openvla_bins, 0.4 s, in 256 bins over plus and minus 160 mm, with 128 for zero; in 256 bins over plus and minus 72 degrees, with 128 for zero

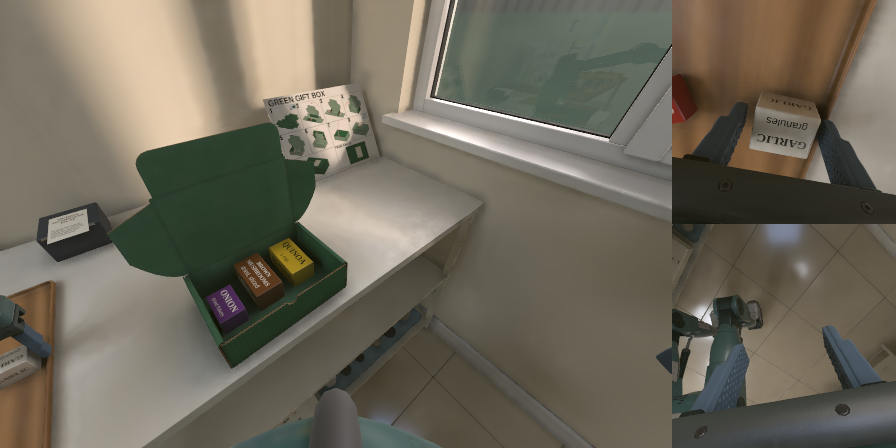R 395 143 271, 0 78 62, 100 0 0, 70. L -536 232 431, 0 78 63, 77 -40 50, 66. Base. Head 0 39. Camera 479, 0 -78 -63

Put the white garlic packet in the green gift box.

128 128 128 128 128 128 162 128 129 129 128 128 128 147 128 128 128 128 128
